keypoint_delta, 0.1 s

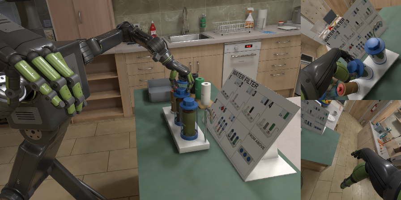R -178 133 310, 0 100 0, 98 0 -19, 96, tips 15 -12 123, 21 106 124, 4 106 125, -13 107 122, -28 104 102. L 107 385 919, 0 100 -2, -98 1 20, 39, tips 15 -19 124, 23 -73 126, 5 -73 125, -10 -42 56, -22 -42 51. Base. Camera 595, -4 42 91, 100 9 0

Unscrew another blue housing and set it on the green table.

R500500500 L500500500515500480485501523t505476494i499514497m500513496r500500500l501500500 B500500500
